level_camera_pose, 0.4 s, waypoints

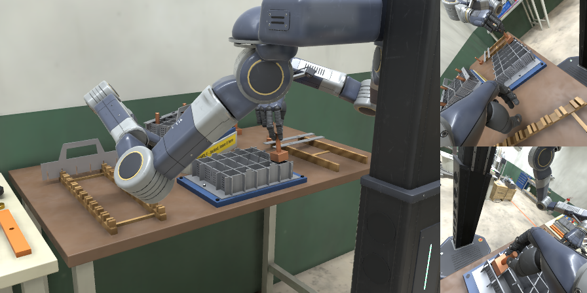R 166 359 1263, 10 98 -19, -39 -14 -91, 3, tips 15 37 124, 24 54 126, 5 57 125, -10 42 57, -21 39 56. L -180 428 1146, 0 100 0, -82 0 -57, 19, tips 15 -30 124, 24 -64 125, 6 -64 125, -10 -41 66, -21 -39 59. Base. Camera 505, 0 30 95, 100 0 0
R542590566510598481461486409003t500500500i500500500m500500500r500500500l500500500 L455607536500600500418500443019t500500500i500500500m500500500r500500500l500500500 B500500500

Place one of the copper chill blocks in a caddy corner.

R541591566510598481461486409000t502519493i498490496m500491496r499499500l501500500 Lt500499500i501500500m500500499
